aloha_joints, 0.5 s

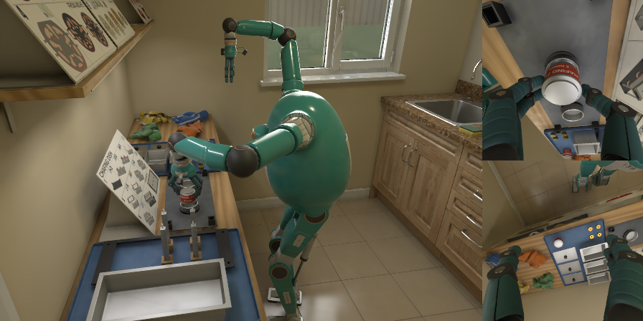R joints 12 147 23 96 -31 97 116, 326 -295 411, 0 0 -100, 0 100 0, 126, tips 0 -75 146, 12 74 147, -12 74 147. L joints 71 85 -59 110 -77 77 41, 427 297 90, 0 -21 -98, 100 0 0, 51, tips 0 34 145, 12 -35 146, -12 -34 146. Torso joints 471. Base. Camera 94 1416 775, 10 -90 -43, -99 -10 -1
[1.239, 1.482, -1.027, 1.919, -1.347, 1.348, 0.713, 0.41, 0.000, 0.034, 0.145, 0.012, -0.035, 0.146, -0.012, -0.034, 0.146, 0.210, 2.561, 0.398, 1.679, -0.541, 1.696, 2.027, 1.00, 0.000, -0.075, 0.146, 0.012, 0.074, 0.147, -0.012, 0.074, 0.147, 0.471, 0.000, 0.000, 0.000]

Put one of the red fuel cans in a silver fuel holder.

[1.233, 1.461, -1.037, 1.918, -1.367, 1.343, 0.728, 0.29, 0.000, 0.021, 0.142, 0.012, -0.023, 0.144, -0.012, -0.024, 0.145, 0.211, 2.561, 0.398, 1.680, -0.541, 1.696, 2.027, 1.00, 0.000, -0.075, 0.146, 0.012, 0.074, 0.147, -0.012, 0.074, 0.147, 0.471, 0.000, 0.000, 0.000]
